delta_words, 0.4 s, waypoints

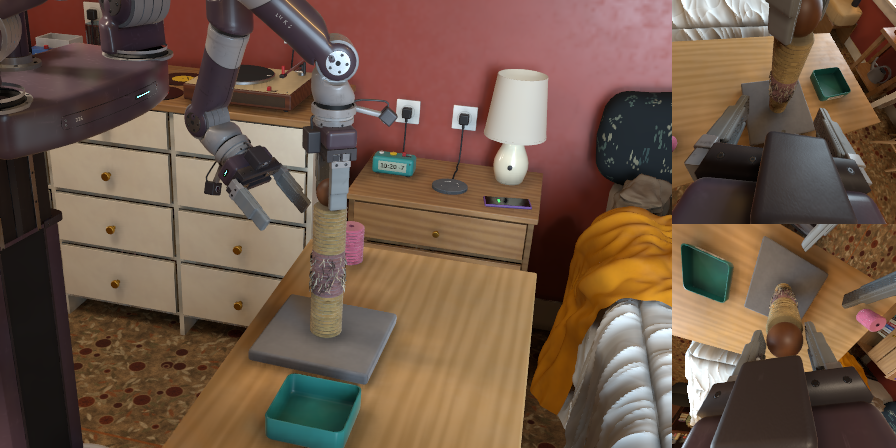R 10 495 1204, 0 100 0, -32 0 95, 58. L -71 556 1267, 64 57 -51, -62 -1 -78, 94. Base. Camera 776, 2 41 91, 100 -4 0

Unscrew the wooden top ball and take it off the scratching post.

R away 1 tipaway 0 close 40 L right 0 B500500500
